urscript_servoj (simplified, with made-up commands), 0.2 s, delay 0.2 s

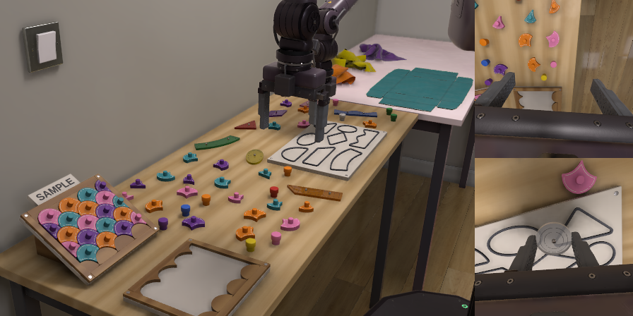R joints 82 38 -115 95 -61 -8 -7, 449 -180 57, 0 0 -100, -46 -89 0, 49. L joints 129 63 -142 98 -72 14 -172, 463 409 236, 0 -1 -100, -93 36 0, 110. Torso joints 842. Base. Camera 354 1403 609, 19 -89 -40, -98 -22 1
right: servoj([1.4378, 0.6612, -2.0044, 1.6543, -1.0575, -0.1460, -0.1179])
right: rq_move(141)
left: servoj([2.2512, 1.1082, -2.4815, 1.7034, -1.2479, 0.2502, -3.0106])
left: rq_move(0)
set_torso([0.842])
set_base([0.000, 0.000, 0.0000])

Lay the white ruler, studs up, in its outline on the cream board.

right: servoj([1.4452, 0.8624, -2.0839, 1.9087, -1.0086, -0.2700, -0.3201])
right: rq_move(164)
left: servoj([2.2487, 1.1057, -2.4815, 1.7008, -1.2462, 0.2511, -3.0108])
